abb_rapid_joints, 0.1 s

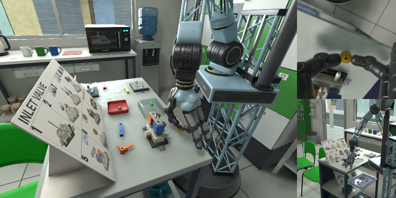R joints -22 24 34 133 -20 28 -60, 324 377 35, -5 5 -100, -68 73 7, 18, tips 0 -22 158, 30 104 173, 0 19 160, -30 102 173. Torso joints 491. Camera 445 834 427, 2 -86 -50, -100 -4 2
MoveAbsJ [-22.3,23.9,34.4,133.3,-20.3,27.6,-60.3], vmax, fine, tool0;
g_MoveTo 18.0;
Set_thumb [0.0,-22.5,157.8];
Set_index [30.3,103.7,173.0];
Set_middle [0.0,18.8,160.0];
Set_ring [-30.3,101.8,173.2];
Set_torso [491.1];

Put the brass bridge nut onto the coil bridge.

MoveAbsJ [-20.3,22.8,36.6,133.0,-19.5,29.4,-63.4], vmax, fine, tool0;
g_MoveTo 3.0;
Set_thumb [0.0,-18.1,155.5];
Set_index [30.3,108.7,169.7];
Set_middle [0.0,11.6,156.5];
Set_ring [-30.3,97.0,175.5];
